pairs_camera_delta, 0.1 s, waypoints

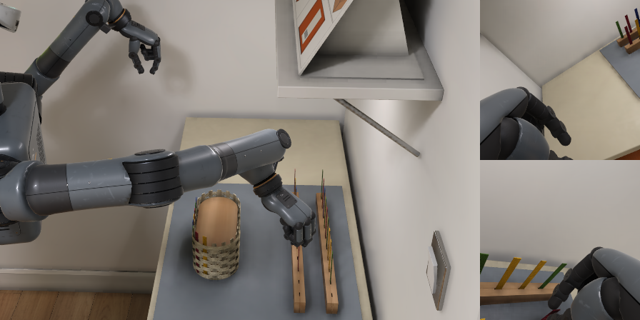R 129 178 1589, 8 84 54, 77 29 -57, 0, tips 17 36 123, 24 57 125, 6 44 75, -13 40 67. L -254 -251 1968, 0 84 54, -99 9 -14, 5, tips 17 -32 124, 25 -61 125, 6 -44 75, -13 -40 67. Base. Camera 1134, 0 -84 -54

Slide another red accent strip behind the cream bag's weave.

R: position x=+0 y=+0 z=+0 rotation rx=-0.2 ry=-0.1 rz=-0.2 thumb thumb_x=+0 thumb_y=+6 thumb_z=+0 index index_x=+0 index_y=-6 index_z=+0 middle middle_x=+0 middle_y=+0 middle_z=+1 ring ring_x=+0 ring_y=+0 ring_z=+1 | L: position x=+0 y=+0 z=+0 grip=-1 thumb thumb_x=+0 thumb_y=+0 thumb_z=+0 index index_x=+0 index_y=+0 index_z=+0 middle middle_x=+0 middle_y=+0 middle_z=+0 ring ring_x=+0 ring_y=+0 ring_z=+0 | base forward=+0 left=+0 turn_left=+0.0
